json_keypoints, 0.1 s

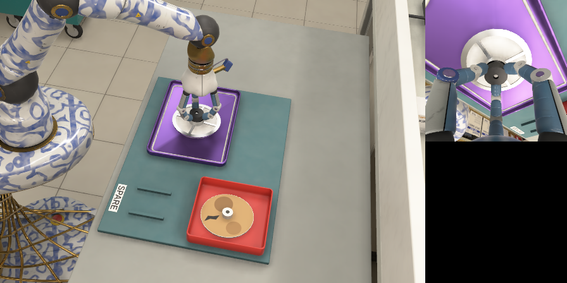R 494 -82 47, -1 0 -100, -6 -100 0, 28, tips 0 -22 145, 19 11 145, -20 11 145. Base. Camera 229 -1126 1057, 20 67 -72, 97 -23 6
{"arm": {"points": [495.5, -82.4, 167.1, 495.4, -58.1, 47.1, 492.7, -106.3, 47.0], "thumb": [0.0, -22.0, 145.0], "index": [18.9, 10.7, 145.0], "middle": [-19.8, 11.3, 144.9]}, "base": [0.0, 0.0, 0.000]}

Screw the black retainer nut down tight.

{"arm": {"points": [495.4, -81.6, 164.9, 502.7, -67.7, 44.8, 485.2, -96.6, 45.1], "thumb": [0.0, 3.6, 131.1], "index": [-14.2, -5.9, 121.4], "middle": [11.0, -7.7, 123.0]}, "base": [0.1, 0.1, 0.000]}
